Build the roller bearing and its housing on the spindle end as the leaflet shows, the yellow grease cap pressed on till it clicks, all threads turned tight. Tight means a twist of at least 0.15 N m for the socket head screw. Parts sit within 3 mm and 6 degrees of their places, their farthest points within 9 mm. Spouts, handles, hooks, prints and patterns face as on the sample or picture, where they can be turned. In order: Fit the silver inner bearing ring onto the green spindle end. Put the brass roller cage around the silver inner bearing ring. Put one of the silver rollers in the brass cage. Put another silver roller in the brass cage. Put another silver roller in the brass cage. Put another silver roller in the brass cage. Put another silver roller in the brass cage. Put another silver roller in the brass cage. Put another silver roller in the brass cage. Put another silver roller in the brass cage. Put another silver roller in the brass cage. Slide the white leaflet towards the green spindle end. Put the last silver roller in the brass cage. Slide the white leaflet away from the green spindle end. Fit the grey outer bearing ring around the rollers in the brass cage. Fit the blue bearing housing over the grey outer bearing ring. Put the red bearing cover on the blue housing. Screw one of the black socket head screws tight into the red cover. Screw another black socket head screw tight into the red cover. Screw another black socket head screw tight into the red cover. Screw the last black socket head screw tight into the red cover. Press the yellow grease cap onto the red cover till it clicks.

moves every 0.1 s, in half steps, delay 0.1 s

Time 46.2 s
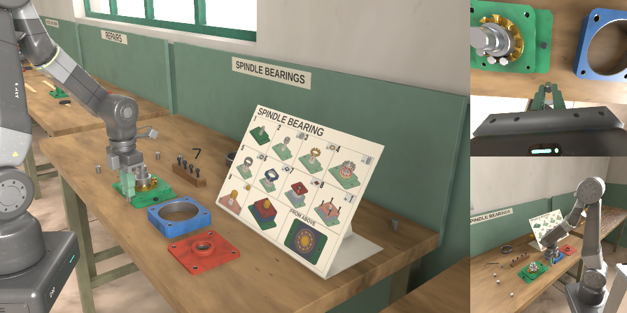C522 R426635514500600500570500428014e382501484

R509468585500444500500
R509478574502452501500
R507490554502470501500
R503500534500486500500
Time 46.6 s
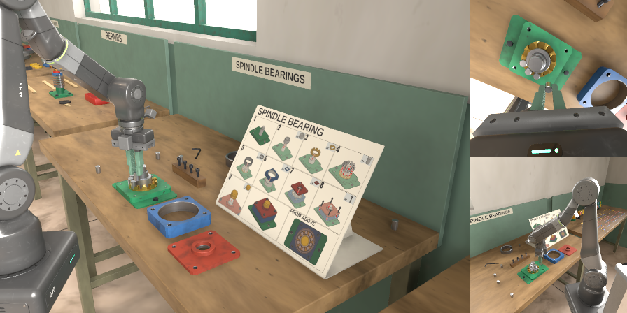C522 R428627534500600500594500465014e382502489

R502502516
hold
R499498498
hold
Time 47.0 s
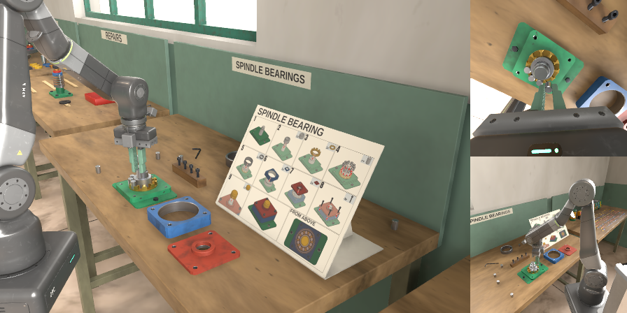C522 R429628537500600500595500468014e383502492

R499500498
R499508498502500499500
R499518496
R499522496
